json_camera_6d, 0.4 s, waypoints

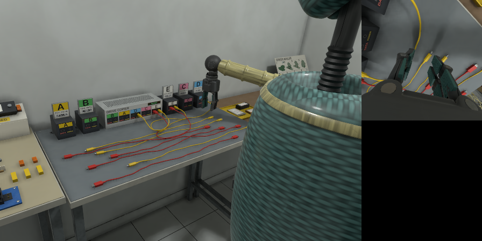R 155 -83 1476, -5 91 41, 81 28 -52, 44. Base. Camera 598, 6 -91 -41
{"arm": {"position": [0.155, -0.083, 1.476], "rotation": [0.586, -0.307, 0.750, 0.809, 0.278, -0.518], "gripper": 0.044}, "base": [0.000, 0.000, 0.000]}

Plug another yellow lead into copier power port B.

{"arm": {"position": [0.152, -0.063, 1.450], "rotation": [0.804, -0.211, 0.556, 0.592, 0.360, -0.721], "gripper": 0.044}, "base": [0.000, 0.000, -0.001]}
